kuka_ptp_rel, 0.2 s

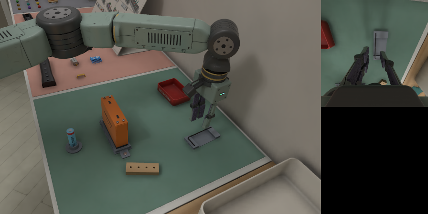R joints -22 95 88 59 87 94 137, 877 -93 70, 0 0 -100, 8 -100 0, 30. Torso joints 599. Base. Camera 499 -463 551, 40 63 -66, 88 -47 9

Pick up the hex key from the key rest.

PTP_REL {A1 -0.18, A2 -1.27, A3 0.83, A4 1.08, A5 0.76, A6 -1.24, A7 -0.26}
GRIP(16.5)
